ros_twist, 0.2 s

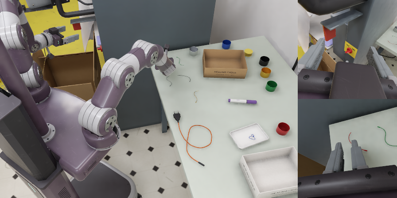R 672 -48 67, 64 55 -53, 66 -75 0, 20. L 433 358 245, 96 -6 -27, -8 -99 -7, 94. Base. Camera -290 -677 1056, 53 40 -75, 57 -82 -4

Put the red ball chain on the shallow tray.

right_twist: {linear: {x: 0.002, y: 0.000, z: -0.002}, angular: {x: 0.02, y: 0.00, z: 0.00}}
right_gripper: {position: 0.020}
left_twist: {linear: {x: 0.000, y: 0.000, z: 0.000}, angular: {x: 0.00, y: 0.00, z: 0.00}}
left_gripper: {position: 0.094}
cmd_vel: {linear: {x: 0.000, y: 0.000}, angular: {z: 0.00}}
